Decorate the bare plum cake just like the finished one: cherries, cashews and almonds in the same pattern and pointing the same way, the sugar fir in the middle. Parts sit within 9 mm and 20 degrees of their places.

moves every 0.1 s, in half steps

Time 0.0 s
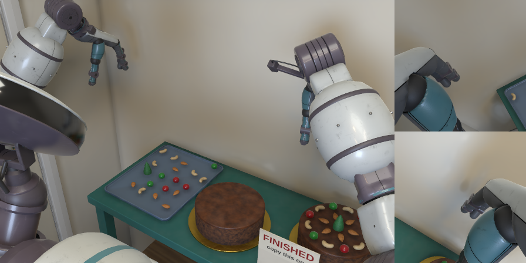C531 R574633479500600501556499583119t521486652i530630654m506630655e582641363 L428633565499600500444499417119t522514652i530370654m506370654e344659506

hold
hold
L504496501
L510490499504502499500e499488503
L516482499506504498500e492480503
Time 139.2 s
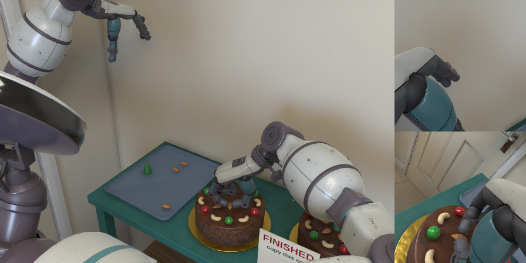C531 R522695475495600501403495524001t525542633i527571636m509555581e581642366 L448610562512598518436521426119t522514652i530370654m506370654e352647511

hold
Rm500500503
hold
hold
R498500501
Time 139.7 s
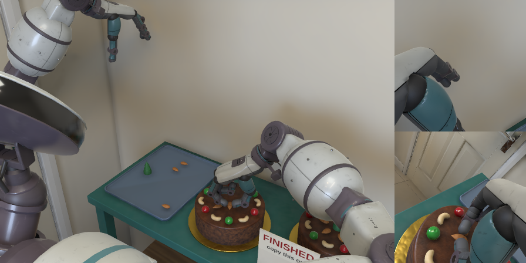C531 R522695475495600501403495524001t524541633i527571636m509555585e581642366 L448610562512598518436521426119t522514652i530370654m506370654e352647511

hold
hold
hold
R499514498
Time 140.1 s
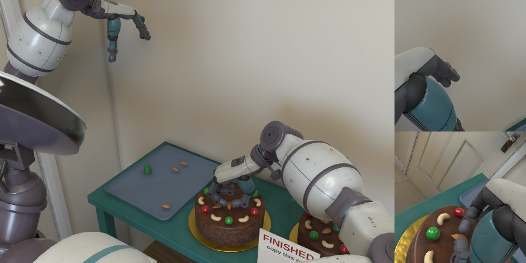C531 R521695475495600501403495524001t524541633i527571636m509555585e581642367 L448610562512598518436521426119t522514652i530370654m506370654e352647511

R499526498502498499500
R499524498
R500514500i501498499
R500508500t500501500i500499500
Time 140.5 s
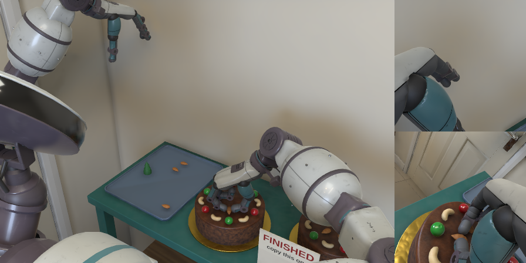C531 R521699475495600502403495523001t524541633i527571636m509555585e581644366 L448610562512598518436521426119t522514652i530370654m506370654e352647511

Rt500499500i500501500
hold
Rt500498500i500502500
Rt500497500i499505500m500500502
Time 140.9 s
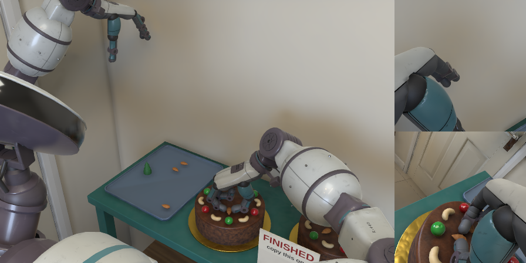C531 R521699475496600502403495523003t524540634i527573636m509555585e581644366 L448610562512598518436521426119t522514652i530370654m506370654e352647511

Rt500496500i499506500m500499505
Rt500498500i500504499m500499506
Rt500500499i500502499m500500505
Rt500501500m500500503
